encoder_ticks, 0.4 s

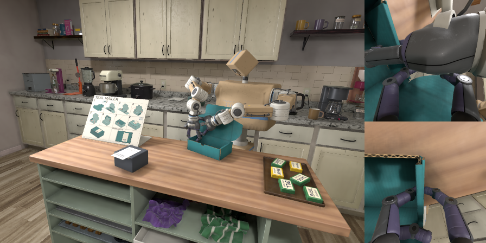R joints 107 -4 -118 58 -74 31 -117, 464 -106 24, -5 0 -100, 0 -100 0, 3, tips 0 -17 143, 0 2 143. L joints 87 12 -91 80 -32 22 -110, 416 -116 104, -10 -86 -50, -7 -49 87, 35, tips 0 29 146, 0 -23 145. Torso joints 448. Base. Camera 1370 550 468, -74 -61 -27, -64 77 3
3268,2000,701,2713,1210,2396,712,3,0,-17,143,0,2,143,3040,2188,1011,2964,1688,2297,799,35,0,29,146,0,-23,145,448,0,0,2048

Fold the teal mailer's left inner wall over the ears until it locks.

3264,1997,697,2707,1212,2398,709,0,0,7,131,0,-28,121,3020,2199,999,2962,1698,2300,778,43,0,29,146,0,-33,148,447,0,0,2048
